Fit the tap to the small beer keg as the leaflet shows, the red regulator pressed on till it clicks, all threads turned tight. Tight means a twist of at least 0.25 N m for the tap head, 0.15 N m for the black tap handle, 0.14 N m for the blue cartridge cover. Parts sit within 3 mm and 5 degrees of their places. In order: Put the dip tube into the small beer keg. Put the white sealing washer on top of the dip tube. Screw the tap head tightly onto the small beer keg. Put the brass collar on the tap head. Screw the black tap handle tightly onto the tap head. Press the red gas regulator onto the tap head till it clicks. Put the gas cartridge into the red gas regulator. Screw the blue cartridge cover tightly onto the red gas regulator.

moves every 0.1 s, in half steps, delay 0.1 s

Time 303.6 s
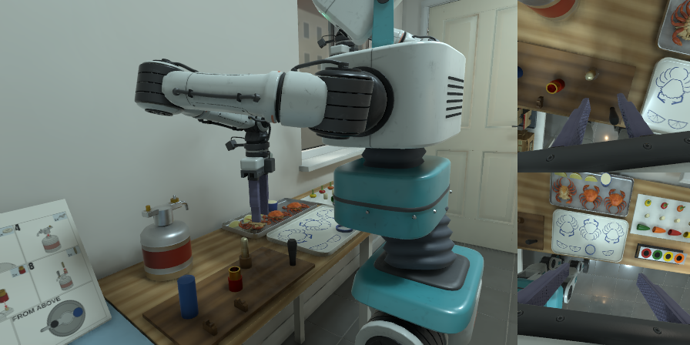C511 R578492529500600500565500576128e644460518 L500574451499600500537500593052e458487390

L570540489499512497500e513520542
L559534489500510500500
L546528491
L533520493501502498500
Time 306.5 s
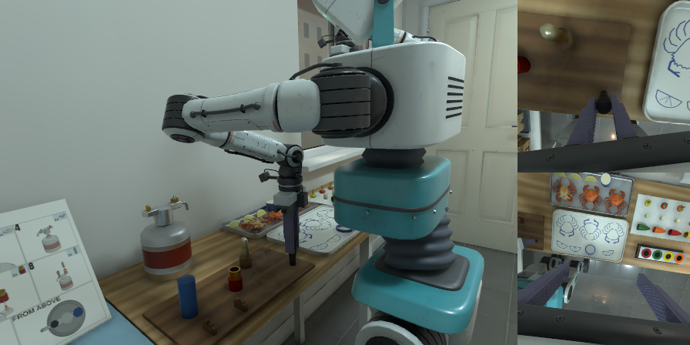C511 R578492529500600500565500576128e644460518 L519596448500600500545500589026e464501405

L495450502500496500500
L480434503500482500500e489454478
L462426506500468500500
L446428511500456500500
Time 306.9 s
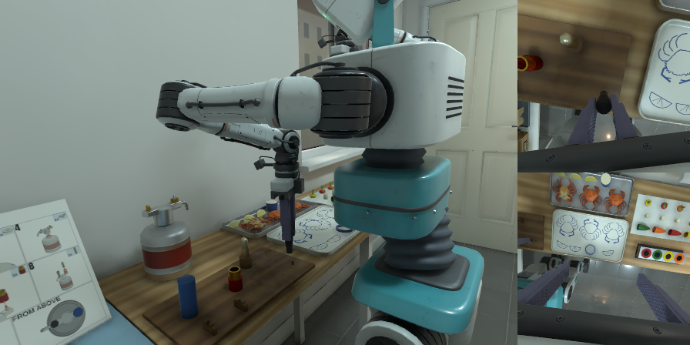C511 R578492529500600500565500576128e644460518 L516585448500600500536500593026e462495403

L432436510500448500500
L424446513500446500500
L421452515500444500500
L419454514500444500500
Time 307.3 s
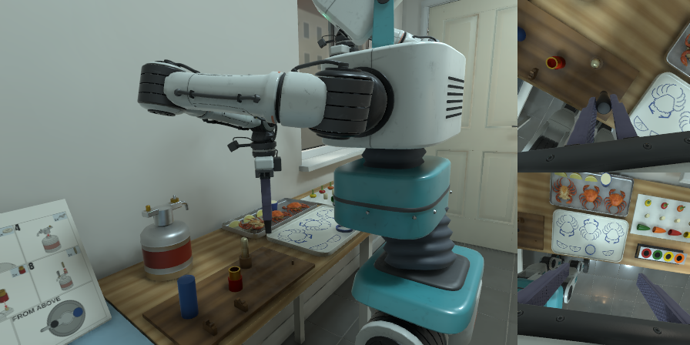C511 R578492529500600500565500576128e644460518 L500571451500600500497500600026e459487392

L417456513500446500500
L417456513499446502500
L418456516499446502500e502476485
L418456516499446502500
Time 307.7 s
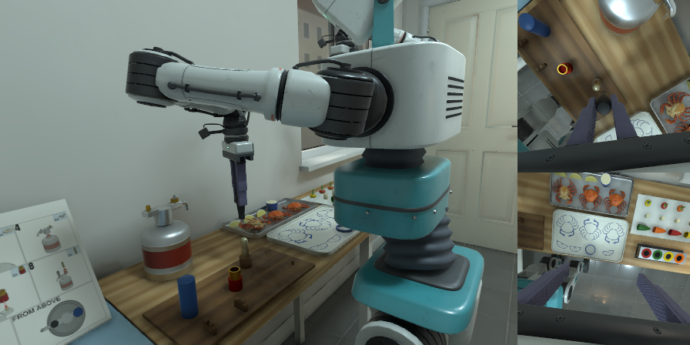C511 R578492529500600500565500576128e644460518 L482561454500600500456500590026e457483384

L417456513499444502500
L419456514502444501500
L419456514502446501500
L419456514499446502500
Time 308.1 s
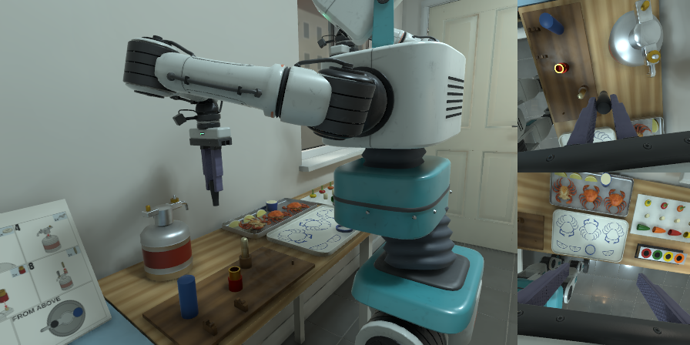C511 R578492529500600500565500576128e644460518 L464551457500600500422500563026e458479382

L419456514499446502500
L423458514501450503500
L429464513501456503500
L437472511499468502500
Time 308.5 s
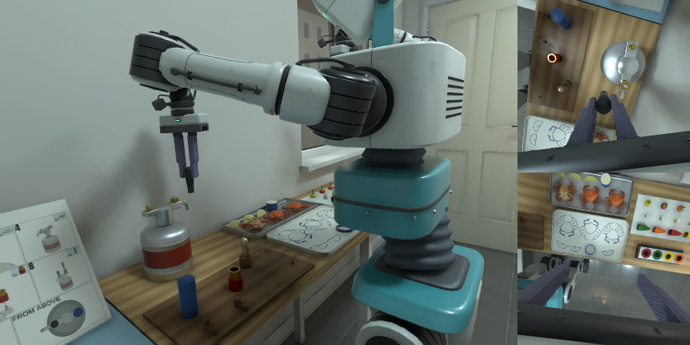C511 R578492529500600500565500576128e644460518 L446541461500600500404500527026e459476386

L447480509500480500500
L461490508502490501500
L474500506
L487502502499500502500
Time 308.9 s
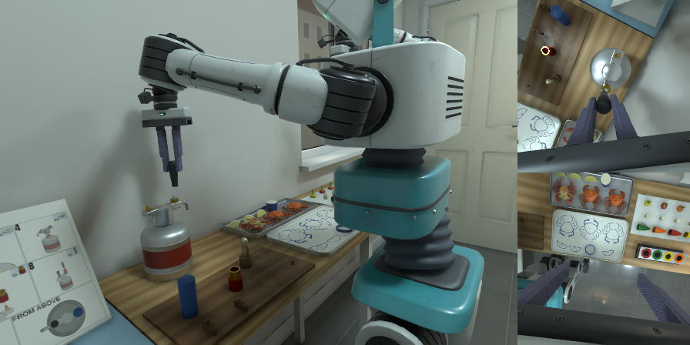C511 R578492529500600500565500576128e644460518 L436538463500600500401500514026e461476392

L496502500
hold
hold
L500510500
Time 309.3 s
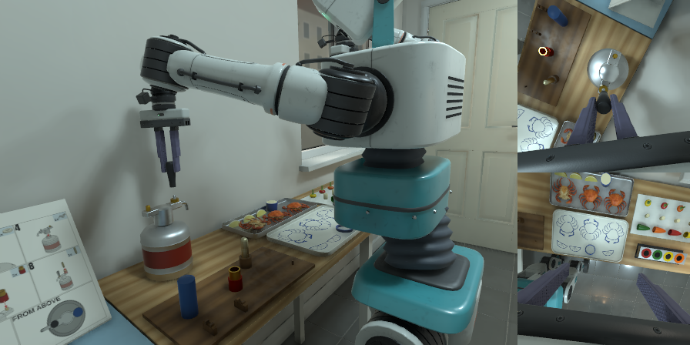C511 R578492529500600500565500576128e644460518 L435538463500600500401500514026e461476393

L500522500
L500524500
L500520500
L500518500
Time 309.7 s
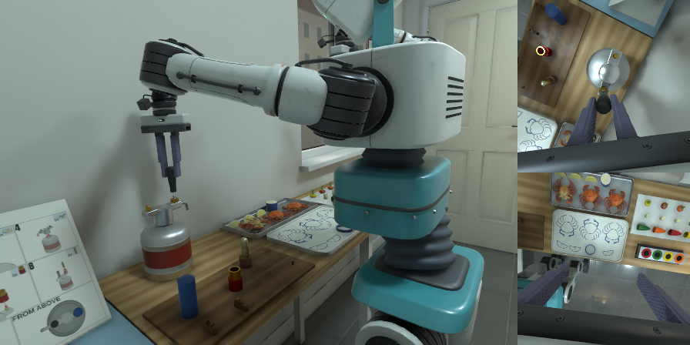C511 R578492529500600500565500576128e644460518 L435542463500600500401500514026e461478392

L500518500
L500516500
L500512500
L500506500
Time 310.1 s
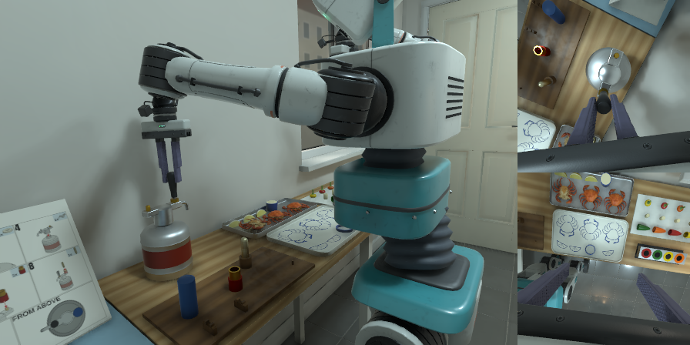C511 R578492529500600500565500576128e644460518 L434546463500600500401500514026e460480392

L500504500501500498500
hold
hold
L500504500501548498500
L500504500500596500500
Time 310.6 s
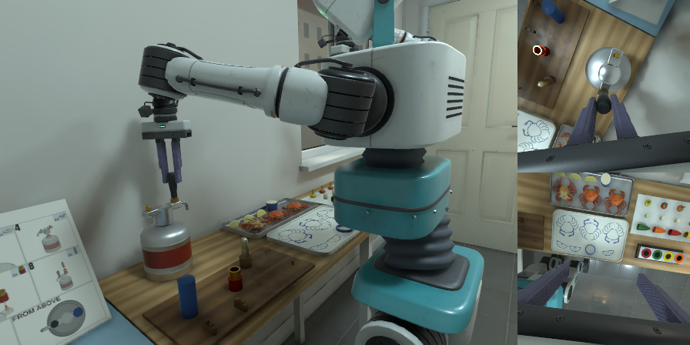C511 R578492529500600500565500576128e644460518 L435546463499600500402499519026e460480392

L500504500500612500500
L498504499498612499500
L498504499498612499500
L498504499498614499500
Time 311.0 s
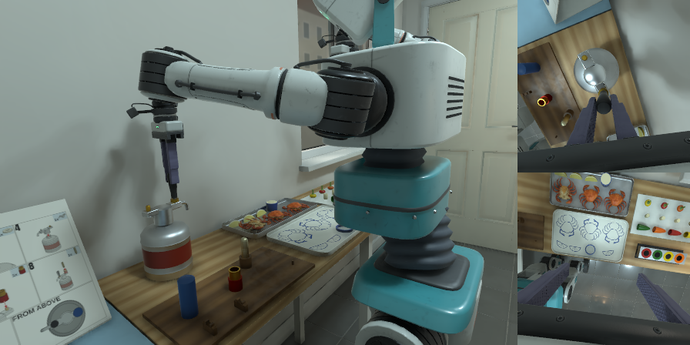C511 R578492529500600500565500576128e644460518 L435546463500600500448499586026e460482392

L498504499498614499500e502502501
L498504499500614500500
L498504499500614500500
L498504499499614502500
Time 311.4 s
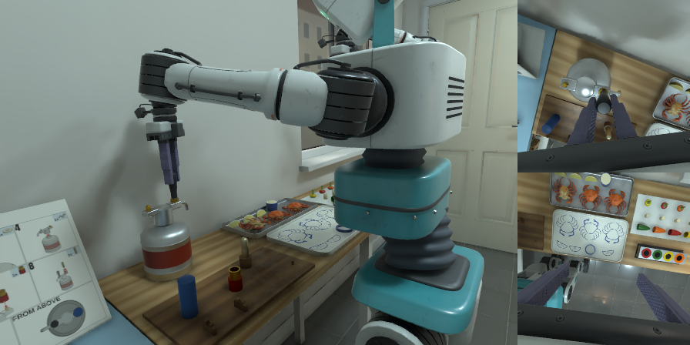C511 R578492529500600500565500576128e644460518 L435546463500600501532499595026e459483392

L498504499499614502500
L498504499500614500500
L497504501499614502500
L497504501499614502500
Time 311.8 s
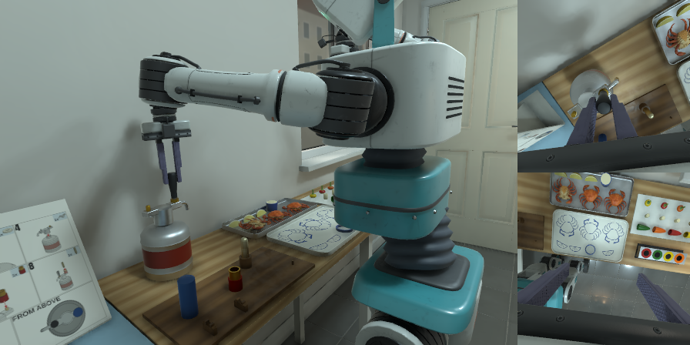C511 R578492529500600500565500576128e644460518 L435546463501600500593499537026e459484392

L497504501499614502500
L497504501499614502500
L497504501499614502500
L497504501499614502500
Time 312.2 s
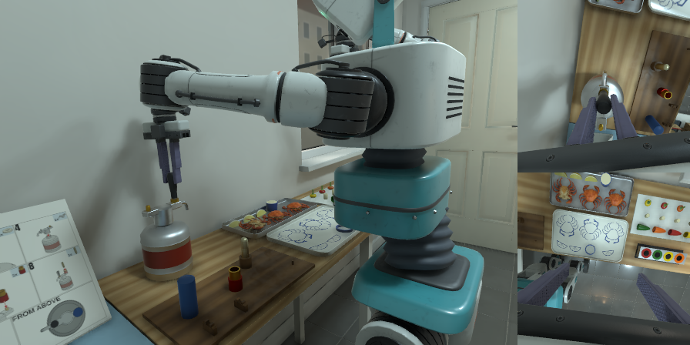C511 R578492529500600500565500576128e644460518 L435546463501600500588499453026e459485392

L499504502502614501500
L499504502502612501500e498498499
L499504502502612501500
L499504502502614501500
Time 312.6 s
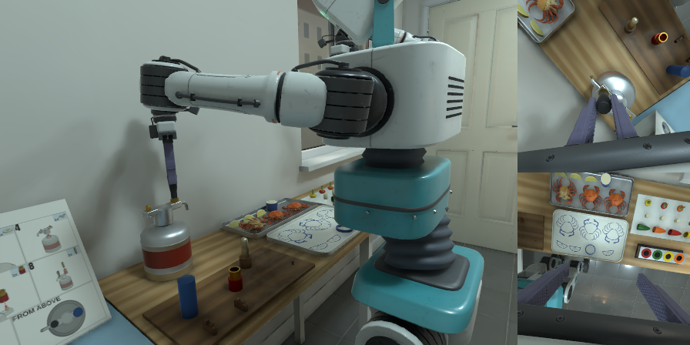C511 R578492529500600500565500576128e644460518 L435546463500600500522500403026e459486392

L499504502502614501500
L499504502502614501500
L500502500502614501500
L500500500500606500512
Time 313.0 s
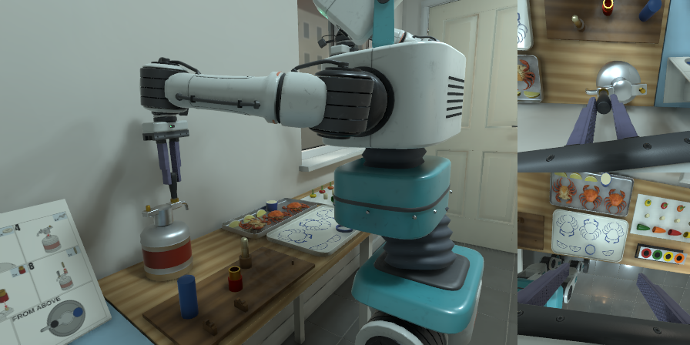C511 R578492529500600500565500576128e644460518 L435546463500600500440500420027e459487392

L500500500500566500500
hold
L500498500501504498500
L499498502501492498500
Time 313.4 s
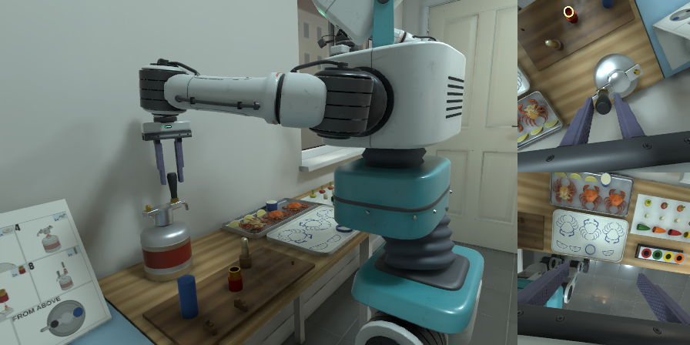C511 R578492529500600500565500576128e644460518 L435546463500600500414500450038e459487392

L501500503500450500500
L500500500499406502500
L500500500500388500500
L500500500500384500500
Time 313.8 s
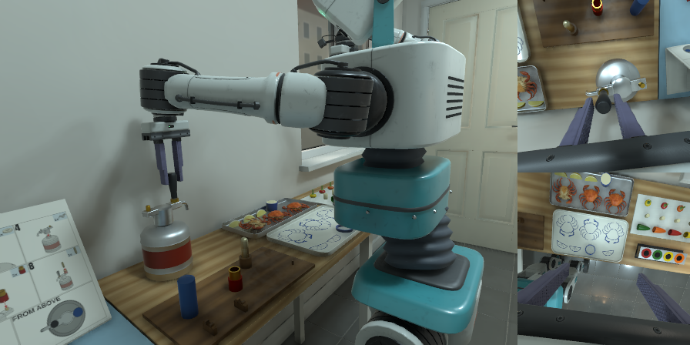C511 R578492529500600500565500576128e644460518 L434546463500600500447500415038e459487392

L500500500500384500500e502490497
L500500500500384500500
L500500500500384500500
L500500500500384500500
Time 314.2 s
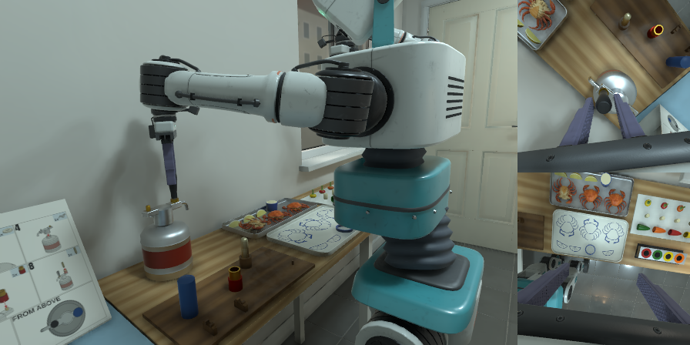C511 R578492529500600500565500576128e644460518 L434546463500600500533500405038e459486392

L500500500500384500500
L500500500500384500500
L500500500500384500500
L500500500500386500500
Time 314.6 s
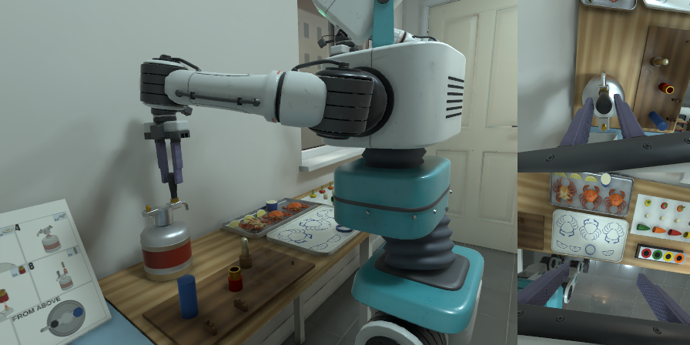C511 R578492529500600500565500576128e644460518 L435546463500600500594499466038e459485392

L500500500500386500500
L500500500500384500500e502490497
L500500500499384502500
L500500500499384502500
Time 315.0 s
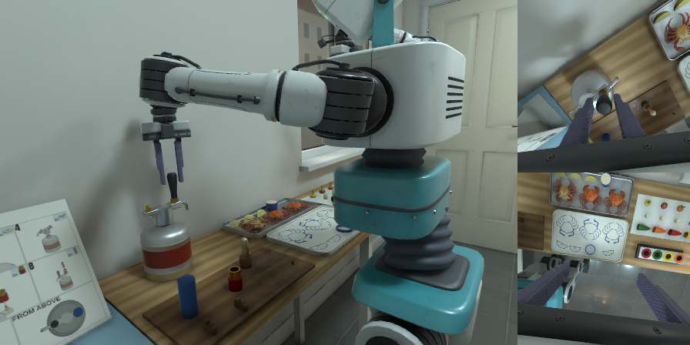C511 R578493529500600500565500576128e644460518 L434546463500600500586500552038e459484392

L500500500500384500500
L498500499500384500500
L500500500500384500500
L502500501500384500500
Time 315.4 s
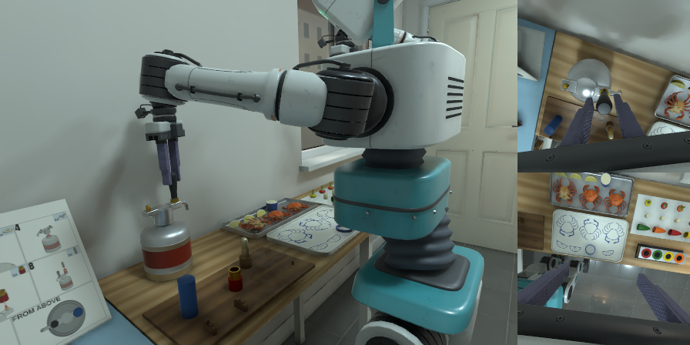C511 R578492529500600500565500576128e644460518 L434546463500600500514500599038e460483392

L500500500500384500500
L500500500500384500500
L500500500500384500500e503486499
L500500500500384500500
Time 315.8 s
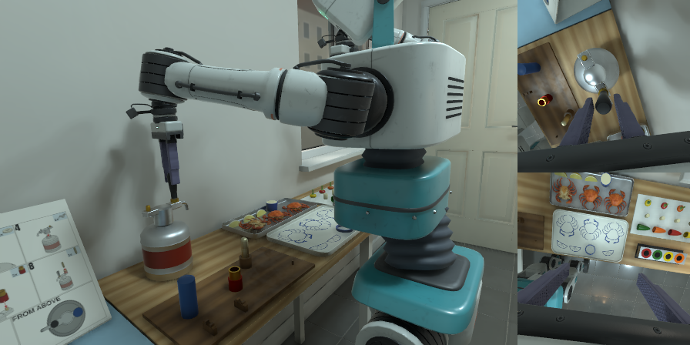C511 R578492529500600500565500576128e644460518 L434546463500600500431500573038e460482392

L500500500500386500500
L500500500500394500461
L500498500500434500500
L500500500500476500500
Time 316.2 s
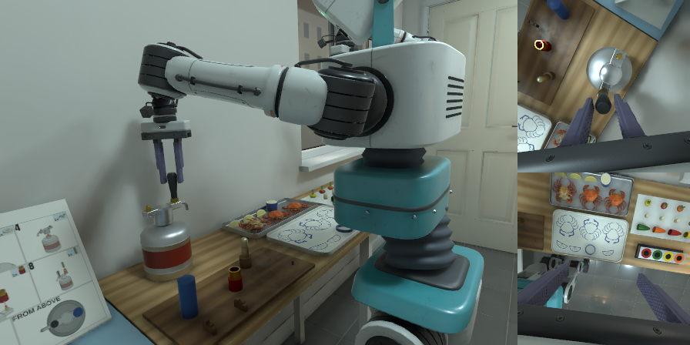C511 R578492529500600500565500576128e644460518 L434546463500600500400500501038e460479392

hold
hold
hold
hold
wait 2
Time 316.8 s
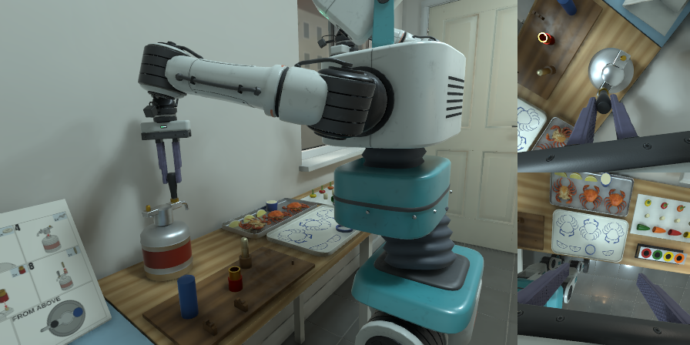C511 R578492529500600500565500576128e644460518 L435546463500600501400500496026e460479392

hold
L498502499
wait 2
L499504497500550500500
L499506497500600500500
L498506499498614499500
L498506499500616500500
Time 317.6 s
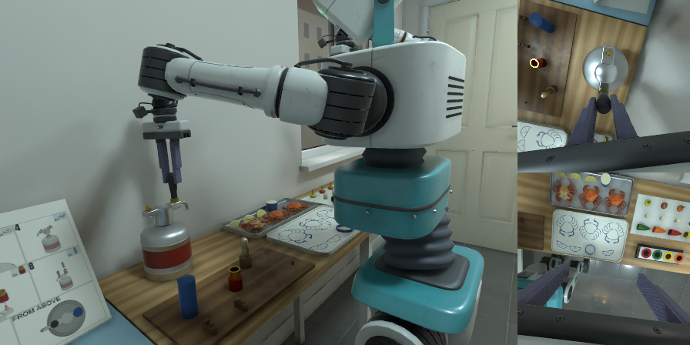C511 R578492529500600500565500576128e644460518 L435546463500600501410500543026e460480392

L499506497500618500500
L498506499499618502500
L498506499499616502500
L498506499500616500500
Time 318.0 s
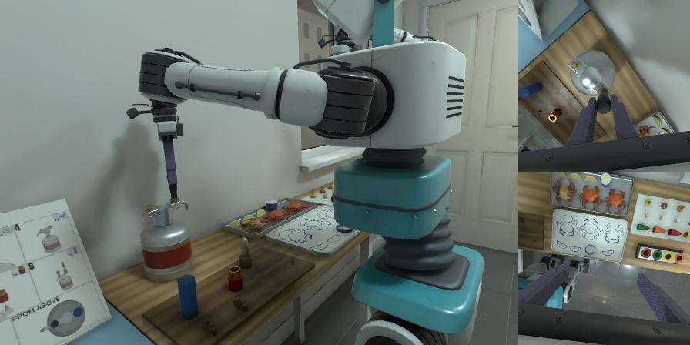C511 R578492529500600500565500576128e644460518 L435546463500600500477500597026e459482392

L498506499500618500500
L498506499500618500500
L498506499500616500500
L498506499500616500500e500500500
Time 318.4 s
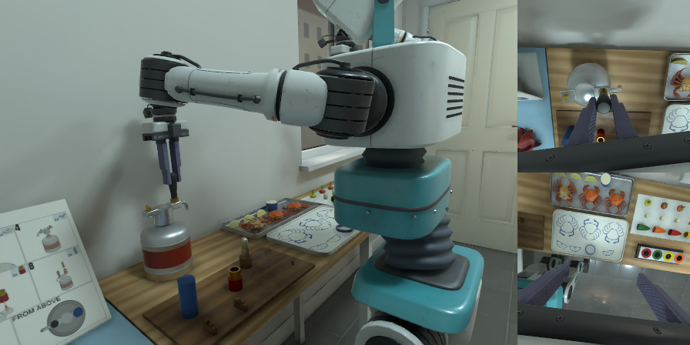C511 R578492529500600500565500576128e644460518 L435546463500600500561500579026e459484392

L498506499500618500500
L498506499500618500500
L498506499500616500500
L498506499500616500500
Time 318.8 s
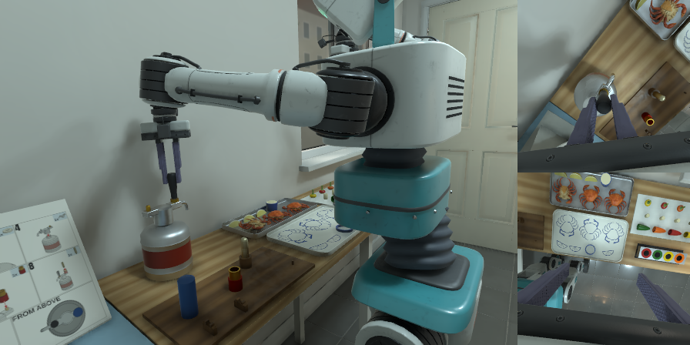C511 R578492529500600500565500576128e644460518 L435546463500600500600500502026e459484392

L498506499500616500500
L498506499500618500500
L498506499500618500500
L498506499500616500500
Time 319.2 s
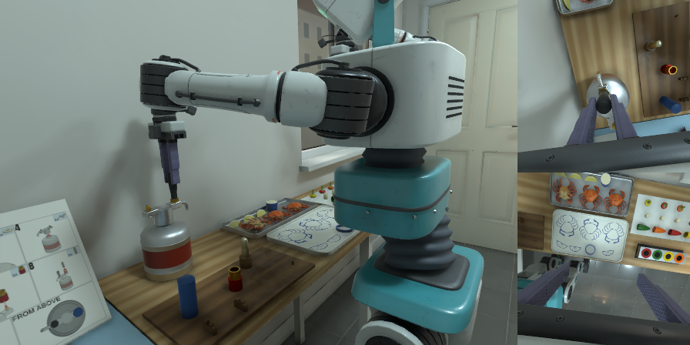C511 R578492529500600500565500576128e644460518 L435546463500600500565500424026e459486392

L498506499500616500500
L498506499500618500500
L498506499500618500500
L498506499500616500500
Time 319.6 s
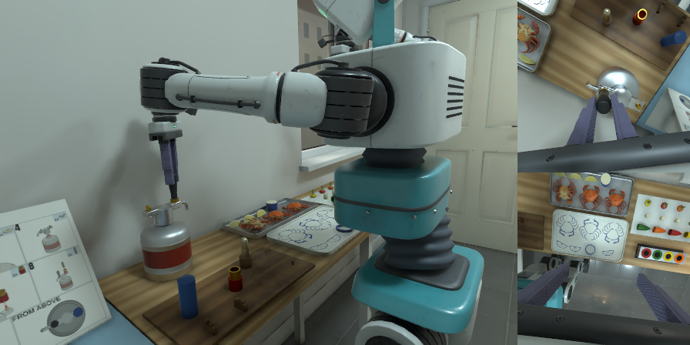C511 R578492529500600500565500576128e644460518 L434547463500600500481500402026e459487392

L498504499500616500500
L498504499500608500512
L498502499500568500500
L498502499500524500500
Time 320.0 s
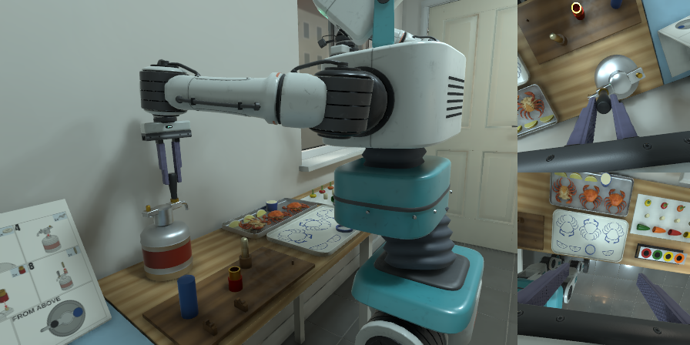C511 R578492529500600500565500576128e644460518 L434547463500600500416500446026e459488392

hold
hold
L502500501
L502500501500492500500e502490497
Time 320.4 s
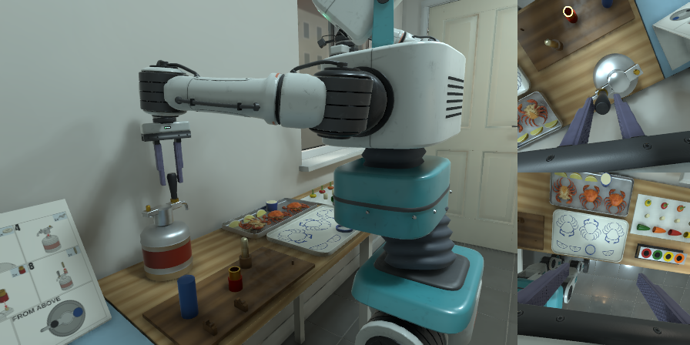C511 R578492529500600500565500576128e644460518 L434547463500600500414500450038e459488392

L500500500500452500500e502490497
L500498500500408500500
L500500500500388500500
L500500500500384500500
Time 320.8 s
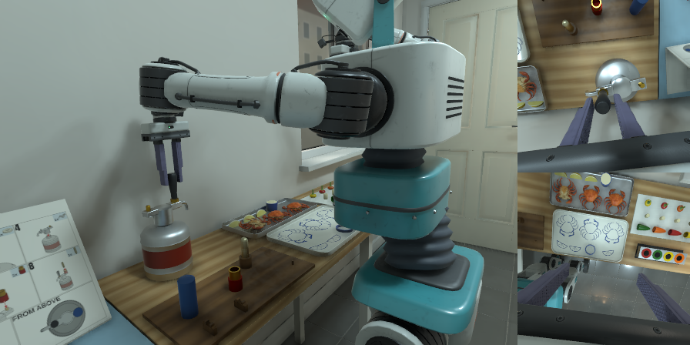C511 R578492529500600500565500576128e644460518 L434547463500600500446500416038e459486392

L500500500500384500500
L502500501500384500500
L502500501500384500500
L500500500502384501500
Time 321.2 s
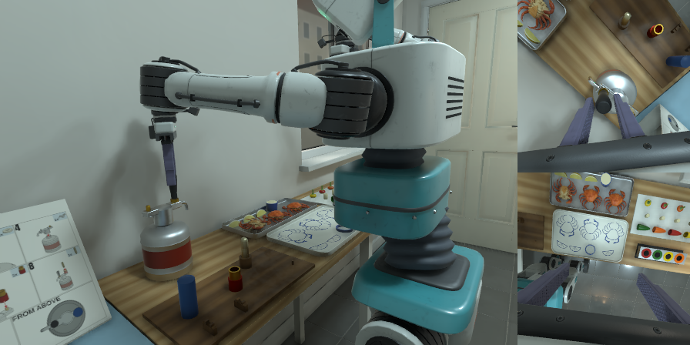C511 R578492529500600500565500576128e644460518 L434547463500600499532499405038e459486392

L500500500502384501500
L500500500500384500500
L500500500500384500500
L500500500500384500500e502492497
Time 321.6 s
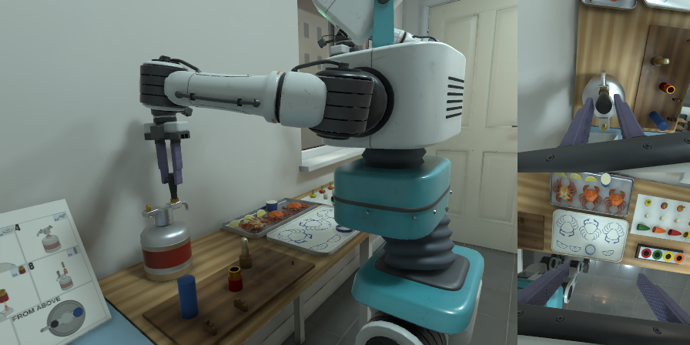C511 R578492529500600500565500576128e644460518 L434547463500600499594500466038e459486392

L500500500500384500500
L500500500500384500500
L500500500500384500500
L498500499500384500500
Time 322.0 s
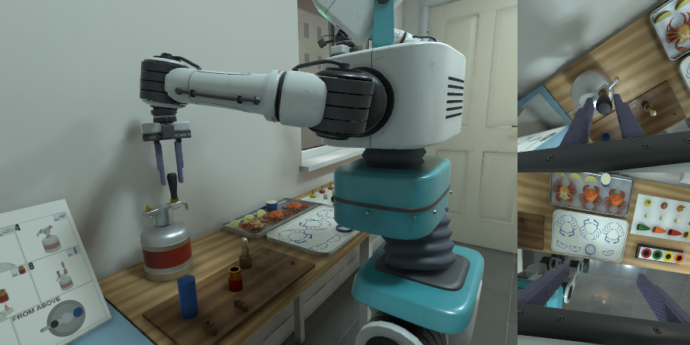C511 R578492529500600500565500576128e644460518 L434547463500600500586500552038e459484392

L500500500500384500500
L500500500500386500500e502488497
L500500500500386500500
L500500500499384502500
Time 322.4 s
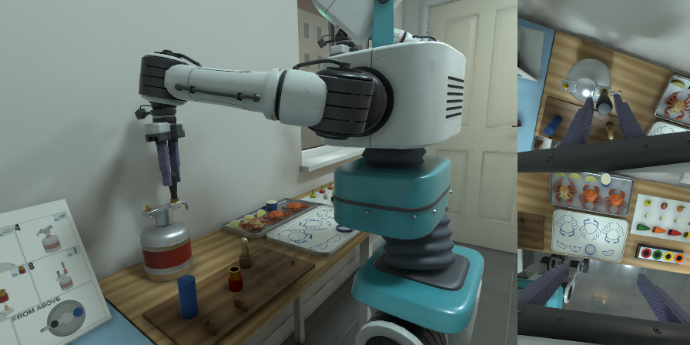C511 R578492529500600500565500576128e644460518 L434547463500600500514500599038e459483392

L500502500500384500500
L500500500500384500500
L500498500500384500500
L502500501500384500500
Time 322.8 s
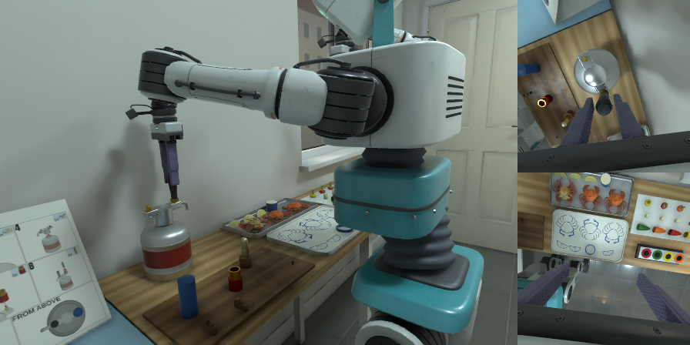C511 R578492529500600500565500576128e644460518 L434547463500600500431500573038e460482392

L500500500500384500500
L500500500500392500462
L500500500500434500500
L500500500500478500500
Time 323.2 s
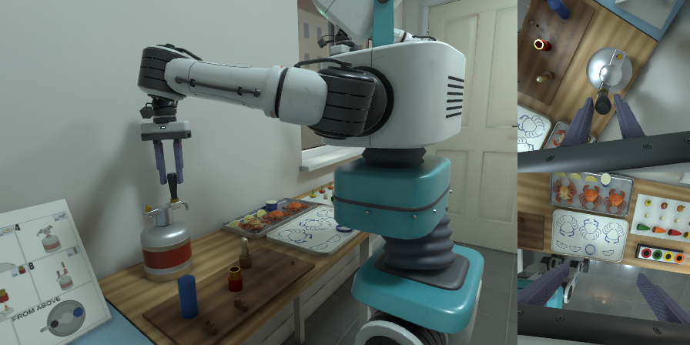C511 R578492529500600500565500576128e644460518 L434547463500600500400500500038e460480392

L500500500
hold
hold
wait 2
L498502499500550500500
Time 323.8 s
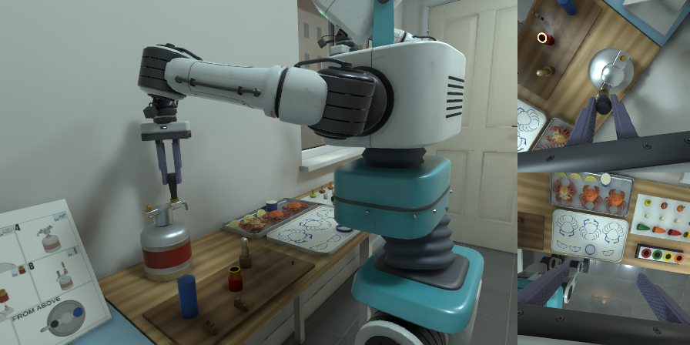C511 R578492529500600500565500576128e644460518 L434547463500600500400500496027e460480392

L498504499500600500500
L498504499500614500500
L500504500500614500500
L500504500500616500500e500502500
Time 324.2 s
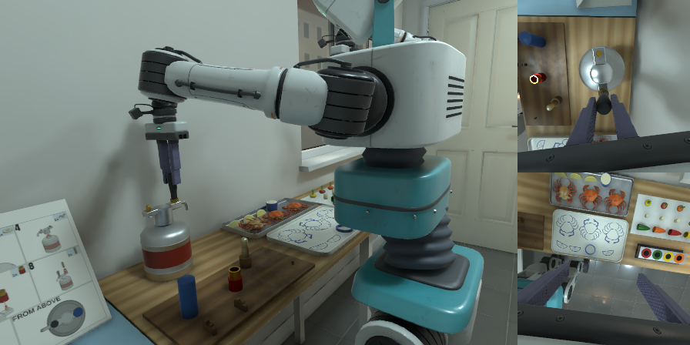C511 R578492529500600500565500576128e644460518 L434547463500600500421500562027e460482392

L501504498500616500500
L501504498500616500500
L501504498500616500500
L499504497500616500500
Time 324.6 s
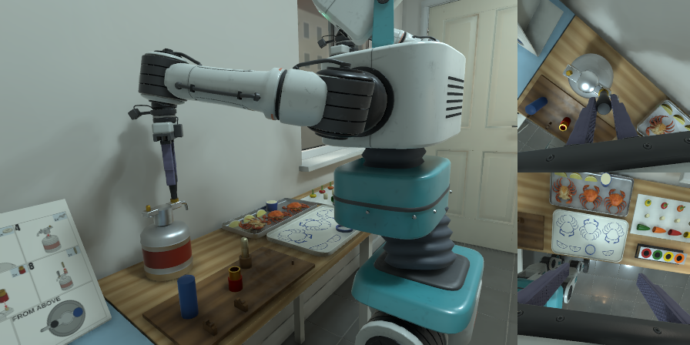C511 R578493529500600500565500576128e644460518 L434547463500600500499500600027e459482392

L499504497500616500500
L499504497500616500500
L499504497500616500500
L499504497500616500500
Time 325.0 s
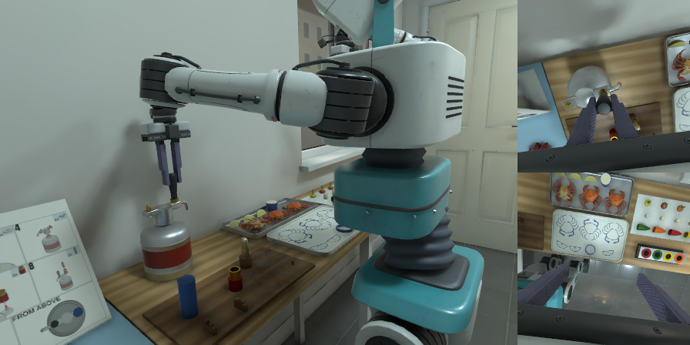C511 R578492529500600500565500576128e644460518 L434547463500600500577500564027e459484392

L499504497500616500500
L499504497500616500500
L499504497500616500500
L499504497500616500500
